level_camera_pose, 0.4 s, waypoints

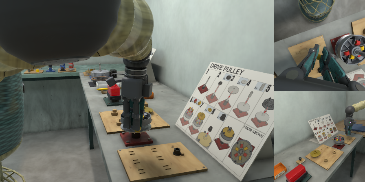R -12 270 711, -5 99 9, 36 -6 93, 13. Camera 1186, 0 23 97, 100 0 0
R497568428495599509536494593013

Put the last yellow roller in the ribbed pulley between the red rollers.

R493562443488599510470487595008
